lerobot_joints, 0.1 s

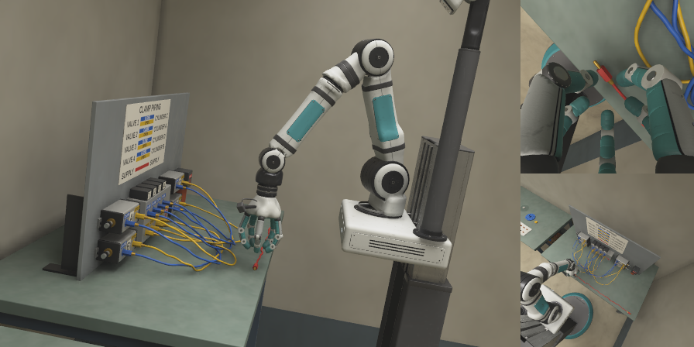R joints -17 11 138 6 30 103, 394 117 70, 0 5 -100, -1 -100 -5, 45, tips 0 -31 147, 29 -9 147, 18 25 147, -18 25 147, -30 -10 147. Torso joints 702. Base. Camera 285 1620 565, 9 -98 -19, -98 -12 15
{"j1.pos": -17.0, "j2.pos": 11.2, "j3.pos": 137.7, "j4.pos": 5.8, "j5.pos": 30.4, "j6.pos": 102.6, "grip.pos": 29, "thumb_x.pos": 0.0, "thumb_y.pos": -30.7, "thumb_z.pos": 146.8, "index_x.pos": 28.9, "index_y.pos": -9.1, "index_z.pos": 146.8, "middle_x.pos": 18.2, "middle_y.pos": 24.7, "middle_z.pos": 146.7, "ring_x.pos": -17.6, "ring_y.pos": 24.9, "ring_z.pos": 146.8, "little_x.pos": -29.6, "little_y.pos": -9.9, "little_z.pos": 147.2, "t1.pos": 701.8, "forward.pos": 0.0, "left.pos": 0.0, "turn_left.pos": 0.0}

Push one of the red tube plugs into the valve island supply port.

{"j1.pos": -17.0, "j2.pos": 11.2, "j3.pos": 137.7, "j4.pos": 5.8, "j5.pos": 30.3, "j6.pos": 102.5, "grip.pos": 25, "thumb_x.pos": 0.0, "thumb_y.pos": -34.7, "thumb_z.pos": 146.8, "index_x.pos": 22.9, "index_y.pos": -7.1, "index_z.pos": 146.9, "middle_x.pos": 14.2, "middle_y.pos": 19.7, "middle_z.pos": 146.7, "ring_x.pos": -14.6, "ring_y.pos": 19.9, "ring_z.pos": 146.8, "little_x.pos": -23.6, "little_y.pos": -7.9, "little_z.pos": 147.2, "t1.pos": 701.9, "forward.pos": 0.1, "left.pos": 0.0, "turn_left.pos": 0.0}
